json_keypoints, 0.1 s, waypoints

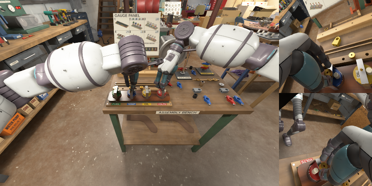R 691 -128 109, -3 5 -100, -70 72 6, 19, tips 21 39 153, 34 77 154, 9 78 154. L 685 46 108, 5 2 -100, -93 -36 -5, 18, tips 21 -39 153, 34 -77 154, 9 -77 154. Base. Head 0 43. Camera 262 1 449, 73 0 -68, 0 -100 0
{"right": {"points": [694.6, -134.6, 228.9, 704.2, -142.3, 108.0, 677.2, -114.6, 110.3], "thumb": [20.8, 38.5, 152.6], "index": [33.6, 77.5, 154.1], "middle": [9.4, 78.0, 154.2]}, "left": {"points": [679.2, 44.5, 227.9, 667.0, 39.4, 107.1, 702.6, 53.3, 109.0], "thumb": [21.4, -38.6, 152.9], "index": [34.1, -77.5, 154.3], "middle": [8.8, -77.2, 153.9]}, "base": [0.0, 0.0, 0.000], "head": [0.001, 0.750]}

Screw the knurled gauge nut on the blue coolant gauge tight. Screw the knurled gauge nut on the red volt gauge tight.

{"right": {"points": [695.7, -131.6, 225.2, 703.8, -137.0, 104.5, 678.7, -117.5, 106.2], "thumb": [21.8, 41.5, 152.6], "index": [33.6, 74.5, 154.1], "middle": [9.4, 72.7, 154.2]}, "left": {"points": [679.2, 40.6, 224.4, 672.1, 37.2, 103.7, 698.3, 51.9, 105.5], "thumb": [21.4, -42.6, 152.9], "index": [34.2, -73.5, 154.3], "middle": [8.8, -73.2, 153.9]}, "base": [-0.2, -0.3, 0.000], "head": [0.013, 0.756]}
